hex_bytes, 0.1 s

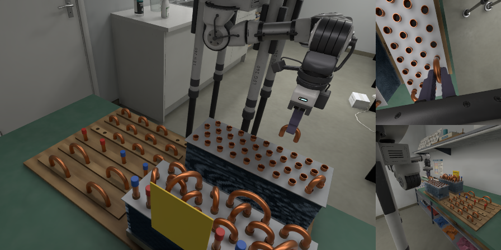R 289 348 486, 0 100 1, 55 0 84, 12. Base. Camera 596, 4 59 80, 100 -7 0

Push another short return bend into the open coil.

6F07FF825800800800FFF800800800
